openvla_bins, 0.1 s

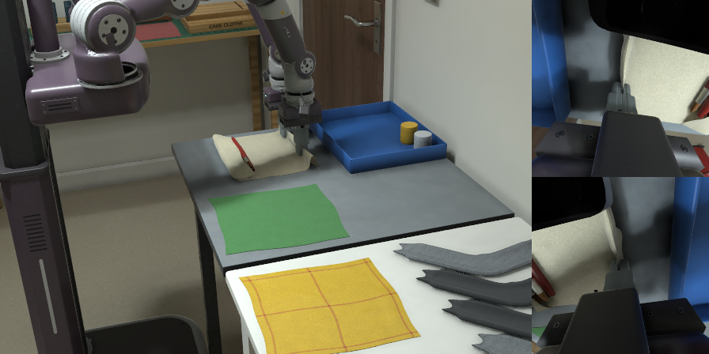R 88 -68 1844, 5 90 44, 97 -16 21, 2. L 52 -119 1957, 6 90 43, -97 16 -21, 2. Base. Camera 766, -5 -90 -43

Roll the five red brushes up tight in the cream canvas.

124 125 125 128 128 128 2 125 124 126 128 128 128 0 128 128 128
